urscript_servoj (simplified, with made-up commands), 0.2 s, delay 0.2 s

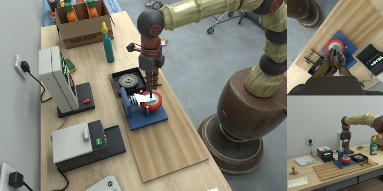R joints 0 22 13 61 0 84 -134, 700 0 164, 0 0 -100, 73 69 0, 8. Torso joints 48. Camera 890 508 754, -19 -61 -77, -94 33 -3
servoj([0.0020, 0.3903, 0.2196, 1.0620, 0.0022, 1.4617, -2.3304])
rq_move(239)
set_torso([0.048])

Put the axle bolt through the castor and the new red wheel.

servoj([-0.0002, 0.3963, 0.2268, 1.0667, 0.0012, 1.4521, -2.3282])
rq_move(255)
